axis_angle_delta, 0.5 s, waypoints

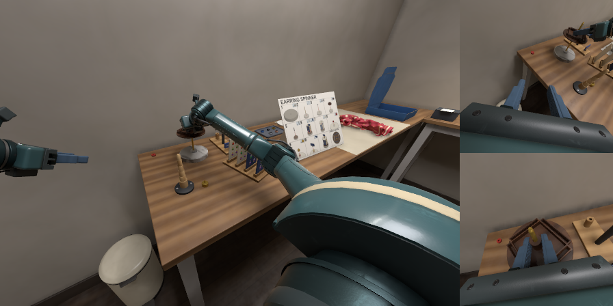R 700 -422 1008, 79 -20 -58, -25 -97 0, 21. L 669 -24 1041, 40 -72 -57, -87 -49 0, 45. Base. Head -45 31. Camera 93 -64 1282, 61 -61 -51, -71 -70 0

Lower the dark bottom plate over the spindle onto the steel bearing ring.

right position: 0.0 0.0 -7.0; rotation: 0.29 0.81 0.51 0.2; gripper: 0.0
left position: 0.0 0.0 -0.1; rotation: 0.99 -0.01 -0.15 0.4
base: 0.0 0.0 0.0
head: 0.1 0.0
